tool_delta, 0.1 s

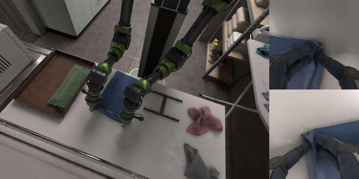R -157 757 296, 1 100 2, 48 -2 88, 4, tips 0 -13 146, 12 7 148, -12 10 147. L 23 758 211, 0 100 1, -37 1 -93, 4, tips 0 10 146, 12 -11 147, -12 -11 148. Base. Camera 1628, 8 87 48, 100 -9 0

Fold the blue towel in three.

R500500502500500500496t500518492i500486493m500485494 L500500501500500500496t500483492i500514494m500515494 B500500500
